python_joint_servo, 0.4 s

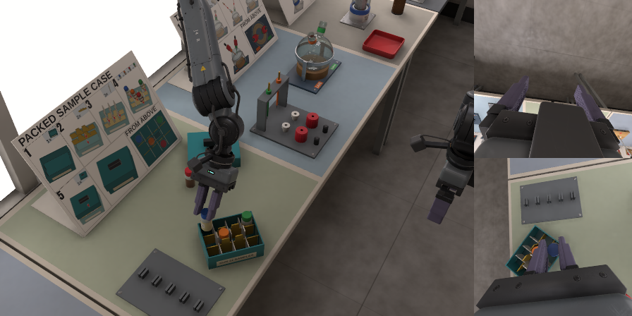R joints -10 71 -31 100 -17 -37 -78, 405 -515 119, 48 -23 -85, -44 -90 0, 24. L joints 20 -8 -34 93 11 -114 84, 463 -9 261, 0 -1 -100, 86 -51 1, 94. Torso joints 613. Base. Camera 1167 -409 1112, -69 -3 -73, -4 100 0
right.servo_j([-0.171, 1.231, -0.536, 1.737, -0.295, -0.649, -1.363])
right.gripper.move(0.024)
left.servo_j([0.343, -0.146, -0.585, 1.627, 0.195, -1.990, 1.459])
left.gripper.move(0.094)
torso.move(0.613)
base.move(0.000, 0.000, 0.000)

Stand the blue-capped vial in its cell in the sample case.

right.servo_j([-0.141, 1.152, -0.579, 1.647, -0.233, -0.629, -1.452])
right.gripper.move(0.014)
